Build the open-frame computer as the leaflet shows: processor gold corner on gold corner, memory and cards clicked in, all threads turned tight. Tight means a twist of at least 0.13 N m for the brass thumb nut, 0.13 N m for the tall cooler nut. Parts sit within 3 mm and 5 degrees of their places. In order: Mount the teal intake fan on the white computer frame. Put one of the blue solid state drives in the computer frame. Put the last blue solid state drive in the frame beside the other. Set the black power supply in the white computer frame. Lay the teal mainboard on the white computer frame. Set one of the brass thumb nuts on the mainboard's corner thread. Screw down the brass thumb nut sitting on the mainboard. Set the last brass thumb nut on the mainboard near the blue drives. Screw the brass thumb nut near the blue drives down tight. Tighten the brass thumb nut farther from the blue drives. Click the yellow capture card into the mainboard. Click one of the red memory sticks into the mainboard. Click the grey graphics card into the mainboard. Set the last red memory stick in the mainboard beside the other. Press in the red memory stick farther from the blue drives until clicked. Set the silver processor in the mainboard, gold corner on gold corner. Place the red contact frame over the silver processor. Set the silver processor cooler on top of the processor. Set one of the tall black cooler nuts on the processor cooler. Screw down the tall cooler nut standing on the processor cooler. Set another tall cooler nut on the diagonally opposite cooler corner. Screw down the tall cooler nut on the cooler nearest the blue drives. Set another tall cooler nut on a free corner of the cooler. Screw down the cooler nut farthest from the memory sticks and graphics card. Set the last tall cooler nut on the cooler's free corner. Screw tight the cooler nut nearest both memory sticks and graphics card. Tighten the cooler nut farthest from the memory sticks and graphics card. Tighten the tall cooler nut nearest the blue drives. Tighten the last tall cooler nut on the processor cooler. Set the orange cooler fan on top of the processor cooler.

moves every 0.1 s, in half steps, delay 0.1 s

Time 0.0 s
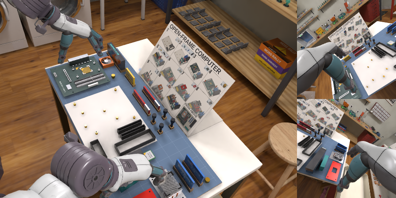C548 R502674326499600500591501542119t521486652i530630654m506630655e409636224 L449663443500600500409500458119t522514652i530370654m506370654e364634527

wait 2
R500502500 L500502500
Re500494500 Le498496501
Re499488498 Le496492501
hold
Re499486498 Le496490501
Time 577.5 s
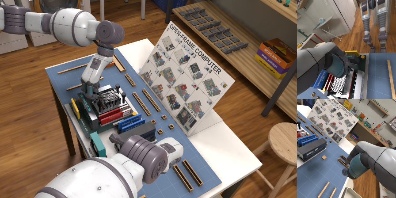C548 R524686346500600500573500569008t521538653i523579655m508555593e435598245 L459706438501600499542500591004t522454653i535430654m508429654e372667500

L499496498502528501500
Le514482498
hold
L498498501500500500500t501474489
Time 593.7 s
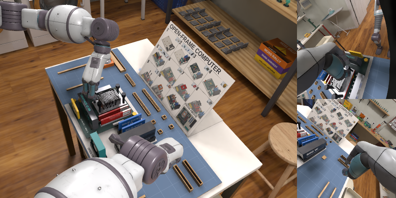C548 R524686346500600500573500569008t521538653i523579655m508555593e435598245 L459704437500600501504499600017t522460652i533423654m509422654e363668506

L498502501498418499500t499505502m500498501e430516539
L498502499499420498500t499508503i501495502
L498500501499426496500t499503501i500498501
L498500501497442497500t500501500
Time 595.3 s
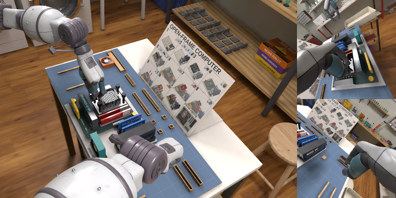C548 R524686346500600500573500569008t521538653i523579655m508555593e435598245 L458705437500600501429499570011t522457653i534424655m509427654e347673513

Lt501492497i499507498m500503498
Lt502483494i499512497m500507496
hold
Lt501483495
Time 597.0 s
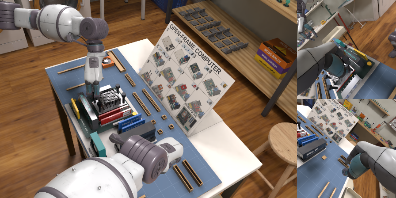C548 R525686346500600500573500569008t521538653i523579655m508555593e435598245 L459706438501600501491499600002t527452652i534426655m508433652e361669508

L499496496501532502500
L499496498500532500500t493478491m501504498
L497496497500532500500
L497496497502530501500
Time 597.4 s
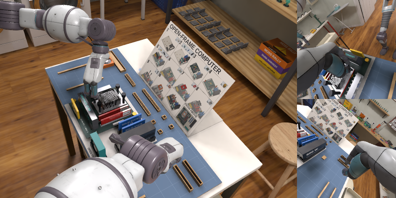C548 R525686346500600500573500569008t521538653i523579655m508555593e435598245 L459706438501600500511500599002t528452652i534426655m508433652e365667505

L498498499502528501500t491478491
L498498499502528501500
L495496497501528502500
L495498497500524500500t489478490i497517493m500502498
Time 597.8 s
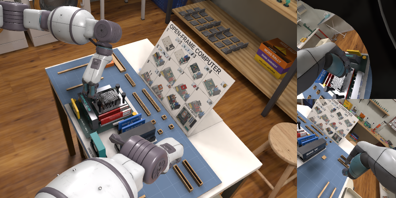C548 R525686346500600500573500568008t521538653i523579655m508555593e435598245 L459706438501600501533499594002t527452652i534425655m508434652e372665501

L496498499502516499500
hold
L495496497
hold
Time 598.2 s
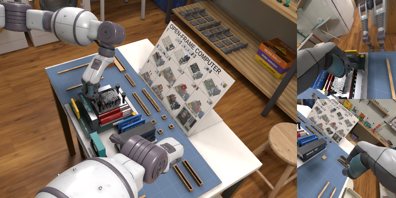C548 R525686346500600500573500569008t521538653i523579655m508555593e435598245 L459706438501600501542499591001t525451652i535426654m508434651e374664500

L498498501500500500500
Lm501501500
L498498499
Lt498480492i495518494
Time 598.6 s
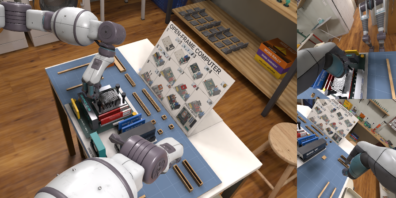C548 R524686346500600500573500569008t521538653i523579655m508555593e435598245 L460706438500600500541499591001t518450651i535426654m508433652e374664500

L500500500500500500500
hold
Lt500481492i496519492
hold
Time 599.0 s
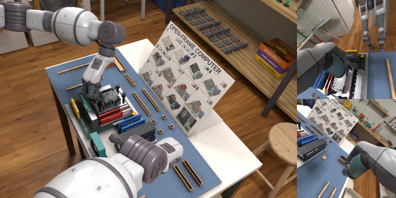C548 R524686346500600500573500569008t521538653i523579655m508555593e435598245 L460706438500600500541500591001t518450651i535425655m508433652e374664500

L500500500500500500500
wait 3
Lt501481492i495520492
L498498499t501489496i497511496m500501500
L495498497502502499500t500499500i500501500m500501500
L493496496t500501500i500499500m500499500
Li500499500m500498500
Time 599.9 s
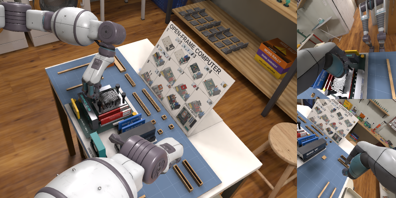C548 R525686346500600500573500569008t521538653i523579655m508555593e435598245 L460706438500600500541499591001t519451651i535425655m508434652e374664500

Li500499500
Lt499500500i500499500m500497501
Lt499503500i500495500m500493501
Lt501510501i499494500m501486502
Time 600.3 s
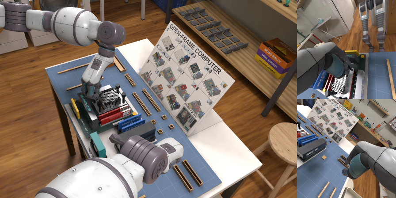C548 R525686346500600500573500569008t521538653i523579655m508555593e435598245 L459706438500600501542499591007t518455652i536422655m507432652e374664500

Lt502511501i499496500m502484502
Lt503509501i498499500m502488502
Lt502503501m501498501
Lt501500500m500503500
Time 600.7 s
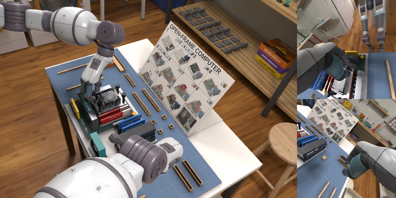C548 R524686346500600500573500569008t521538653i523579655m508555593e435598245 L459705438500600501542499591027t521465653i534419655m509416655e373664500

hold
L500498500
L500496500
L499494498i500501500
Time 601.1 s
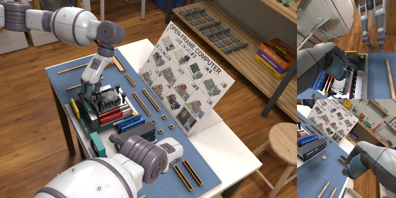C548 R524686346500600500573500569008t521538653i523579655m508555593e435598245 L459705438500600501542499591024t521464653i533419655m509420654e374664500

L499494498
L499494498
L500494500
hold
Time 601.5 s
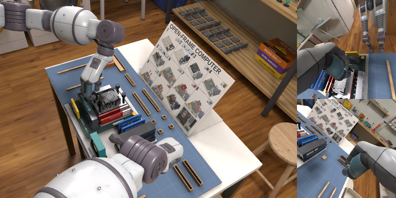C548 R524686346500600500573500569008t521538653i523579655m508555593e435598245 L459704437500600501542499591024t521464653i533420655m509420654e374664500

hold
hold
L500486500
L500472500
L500464500
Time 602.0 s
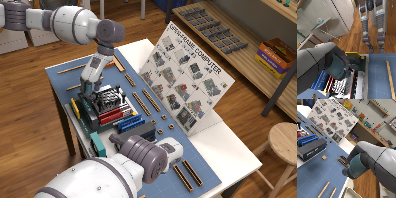C548 R524686346500600500573500569008t521538653i523579655m508555593e435598245 L459703438500600501542499591024t521464653i533420655m509420654e374663501

L499468498
L500478500
hold
hold
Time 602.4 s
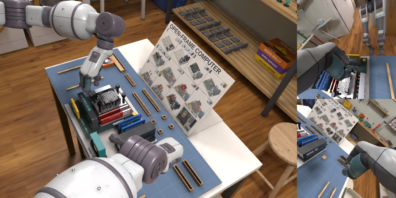C548 R524686346500600500573500569008t521538653i523579655m508555593e435598245 L459696438500600501542499591024t521464653i533420655m509420654e375661501

hold
hold
Lt500505502i500493502m499504497
Lt500520503i497476503m498518483
Lt500534502i495462501m498525462
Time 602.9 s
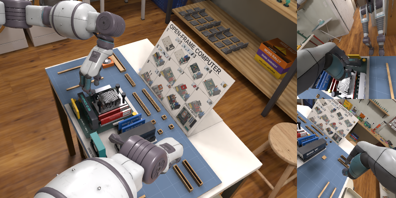C548 R524686346500600500573500569008t521538653i523579655m508555593e435598245 L459696438500600501542499591031t521470655i533411657m508427649e375661501

Lt501539498i492462497m500520448
Lt500532496i493474495
Li493488496
Lt500508498m501500494
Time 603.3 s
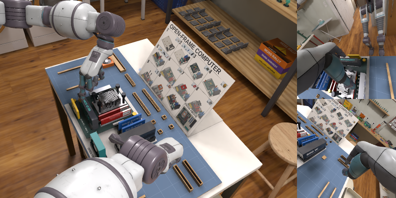C548 R524686346500600500573500569008t521538653i523579655m508555593e435598245 L459696438500600501542499591079t521509653i525373654m508447599e375661501

Lm501499495
hold
L501500502500498500500t500493502i500509502
L501500512500494500500t500490502i500512502
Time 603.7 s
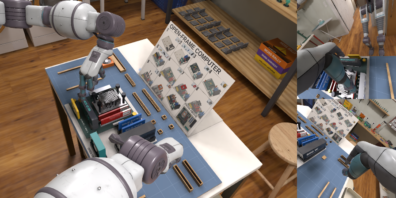C548 R524686346500600500573500569008t521538653i523579655m508555593e435598245 L459696438500600501541499591083t521513652i522373653m509445593e375661501

L503500530500488500500t500487501i500514501
L504502557500480500500t500489500i500511500
L505502582500470500500t500491500i500510500e457492540
L507502608500460500500t500491500i500505500e444490550
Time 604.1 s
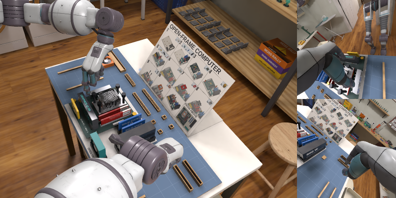C548 R524686346500600500573500569008t521538653i523579655m508555593e435598245 L459697446500600501531499595061t522499654i522388655m509445593e372661504

L509500624499454498500t500496500i500505500e438490551
L510504635498450499500t500497500e435492548
L511502636499450498500t500497500e438490545
L509502639500450500500e443488540
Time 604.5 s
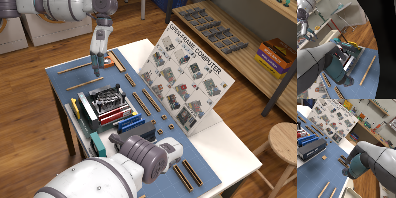C548 R524686346500600500573500569008t521538653i523579655m508555593e435598245 L461697476500600501492499600052t522492654i522394655m509445593e356658516

L510502633500450500500e447490534
L509502624501454498500i500504500e454488528
L508514606501460498500t500502500i500501500e464494521
L505534576501472498500t500499500
